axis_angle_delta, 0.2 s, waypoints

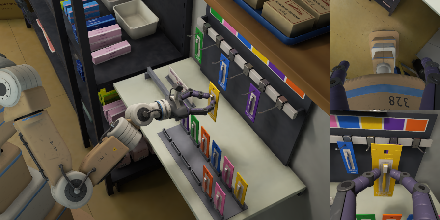R 378 -663 264, 79 -58 -18, -59 -81 0, 15, tips 0 -16 146, 0 16 147. L 284 -26 437, 0 0 -100, 0 -100 0, 126, tips 0 75 146, 0 -74 147. Base. Camera -442 -918 1124, 61 30 -73, 45 -89 1

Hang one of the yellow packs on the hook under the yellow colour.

right position: 4.4 1.1 -1.5; rotation: 0.28 0.33 -0.90 0.3; gripper: 0.0; thumb: 0.0 0.4 -0.1; index: 0.0 -0.6 -0.2
left position: 0.0 0.0 0.0
